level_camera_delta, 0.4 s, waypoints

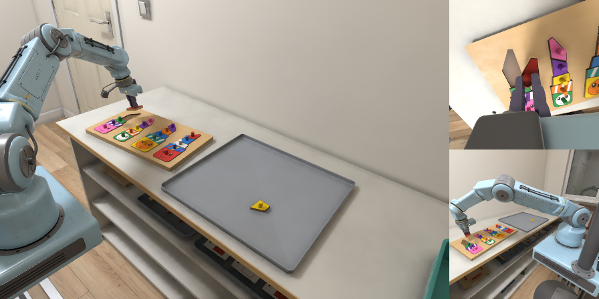R -367 550 1162, 21 98 5, 78 -14 -61, 11. Base. Camera 637, 2 55 83, 100 -4 0

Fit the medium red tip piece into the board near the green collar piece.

R480527526500489500489 B500500500
